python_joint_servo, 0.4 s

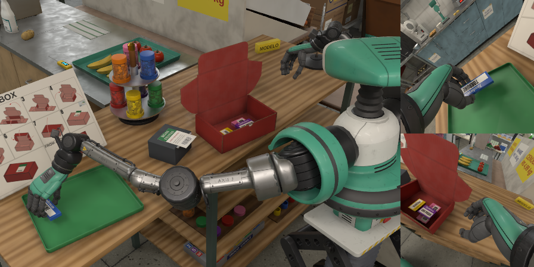R joints 56 55 -23 106 75 -84 30, 530 -230 1085, -6 34 -94, 98 17 0, 33, tips 15 23 124, 21 71 126, 4 71 125, -12 71 122, -27 73 109. L joints 66 58 -34 45 22 -81 73, 508 732 956, 7 5 -100, 9 -99 -5, 32, tips 16 -24 124, 21 -71 125, 4 -71 125, -13 -69 122, -27 -69 110. Torso joints 257. Base. Camera -465 850 1820, 68 -46 -58, -56 -83 -1
right.servo_j([0.973, 0.952, -0.401, 1.847, 1.311, -1.461, 0.521])
right.gripper.move(0.033)
right.move_thumb(0.015, 0.023, 0.124)
right.move_index(0.021, 0.071, 0.126)
right.move_middle(0.004, 0.071, 0.125)
right.move_ring(-0.012, 0.071, 0.122)
right.move_little(-0.027, 0.073, 0.109)
left.servo_j([1.151, 1.017, -0.588, 0.778, 0.376, -1.422, 1.272])
left.gripper.move(0.032)
left.move_thumb(0.016, -0.024, 0.124)
left.move_index(0.021, -0.071, 0.125)
left.move_middle(0.004, -0.071, 0.125)
left.move_ring(-0.013, -0.069, 0.122)
left.move_little(-0.027, -0.069, 0.110)
torso.move(0.257)
base.move(0.000, 0.000, 0.000)

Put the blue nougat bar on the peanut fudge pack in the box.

right.servo_j([0.972, 0.953, -0.400, 1.849, 1.312, -1.461, 0.521])
right.move_index(0.021, 0.072, 0.126)
left.servo_j([1.087, 1.056, -0.567, 0.883, 0.420, -1.436, 1.265])
left.gripper.move(0.017)
left.move_thumb(0.016, -0.033, 0.123)
left.move_index(0.021, -0.065, 0.124)
left.move_middle(0.004, -0.070, 0.124)
left.move_ring(-0.013, -0.067, 0.121)
